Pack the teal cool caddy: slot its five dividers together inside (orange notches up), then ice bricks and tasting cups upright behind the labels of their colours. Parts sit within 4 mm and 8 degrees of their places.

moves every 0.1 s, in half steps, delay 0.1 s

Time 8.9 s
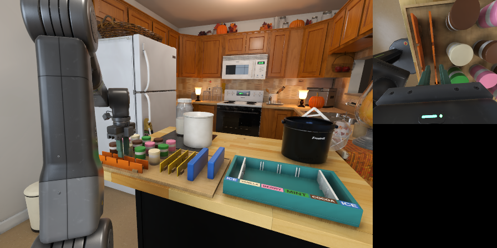C512 R436574425501600500540500592022e443472342

R501516498
hold
hold
R501498498502500501478
hold
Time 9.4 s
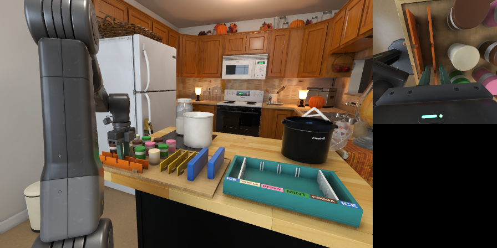C512 R436577425500600500540500592022e442473344

hold
R501500498
hold
hold
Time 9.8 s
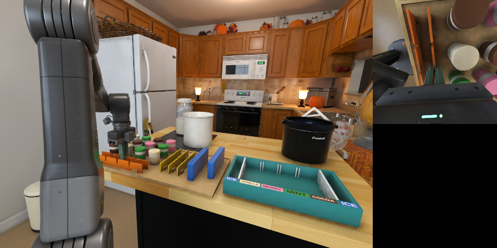C512 R436577425500600500540500592004e442473344

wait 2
R501488498
R501474498
R502456497
R502440497
